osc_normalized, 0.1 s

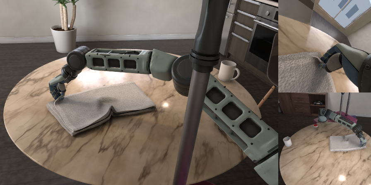R 291 848 781, 0 0 -100, -31 95 0, 8, tips 13 28 104, 17 49 105, 4 49 105, -10 47 103, -24 50 92. Camera -310 122 1337, 75 43 -50, 52 -85 5

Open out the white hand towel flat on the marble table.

[0.025, -0.021, 0.051, 0.000, 0.000, 0.000, 0.99, 0.000, 0.007, 0.000, 0.000, -0.009, 0.000, 0.000, -0.010, 0.000, 0.000, -0.011, 0.000, 0.000, -0.011, 0.000]
